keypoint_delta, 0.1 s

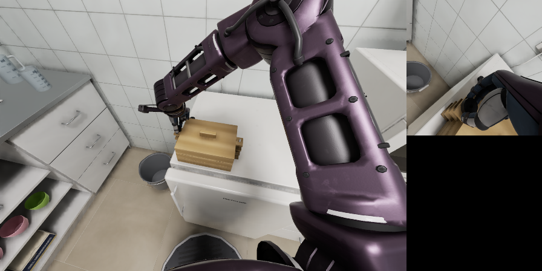R -95 401 378, -1 99 -15, 4 15 99, 21, tips 13 20 105, 20 54 105, 5 53 105, -8 35 47, -18 35 43. Base. Camera 513, 0 77 64, 100 0 0

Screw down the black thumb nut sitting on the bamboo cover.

R510501494469502527494497489t501510498i499496499m500495498r500501500l500500500 B500500500
